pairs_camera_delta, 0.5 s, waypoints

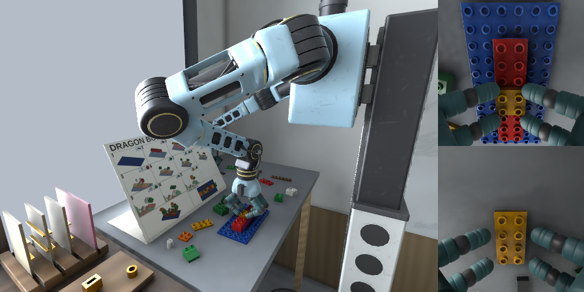R -47 129 1141, 0 97 26, 64 -20 74, 37, tips 19 -26 111, 19 27 111, -19 27 111, -19 -26 111. L 85 222 708, 1 97 26, 85 13 -51, 20, tips 19 17 109, 19 -18 109, -19 -18 109, -19 18 109. Base. Camera 421, 0 -97 -26

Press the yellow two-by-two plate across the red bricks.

R: position x=+0 y=+0 z=+0 grip=-22 thumb thumb_x=+0 thumb_y=+11 thumb_z=-2 index index_x=+0 index_y=-13 index_z=-4 middle middle_x=+0 middle_y=-12 middle_z=-4 ring ring_x=+0 ring_y=+13 ring_z=-4 | L: position x=+0 y=+1 z=+0 rotation rx=+0.0 ry=+0.0 rz=-0.1 grip=+13 thumb thumb_x=+0 thumb_y=+8 thumb_z=+1 index index_x=+0 index_y=-8 index_z=+1 middle middle_x=+0 middle_y=-8 middle_z=+1 ring ring_x=+0 ring_y=+8 ring_z=+1 | base forward=+0 left=+0 turn_left=+0.0
